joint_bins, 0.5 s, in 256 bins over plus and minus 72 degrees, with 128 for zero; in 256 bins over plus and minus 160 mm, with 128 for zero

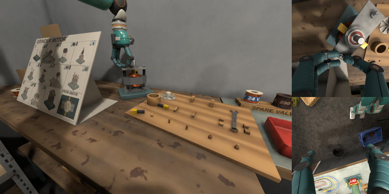R joints 78 111 -53 131 113 -88 -47, 304 -357 195, 0 0 -100, 0 100 0, 126, tips 0 -75 146, 12 74 147, -12 74 147. L joints 103 94 -97 88 -73 80 -70, 454 489 139, 0 0 -100, 13 -99 0, 7, tips 0 15 130, 12 -11 132, -12 -6 131. Torso joints 471. Base. Head 44 23. Camera 174 65 198, 66 65 -38, 70 -71 0

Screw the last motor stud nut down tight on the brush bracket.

128 128 128 128 128 128 128 255 128 128 128 128 128 128 128 128 128 126 128 130 127 128 128 84 0 128 122 127 128 132 126 128 130 127 128 128 128 128 128 128
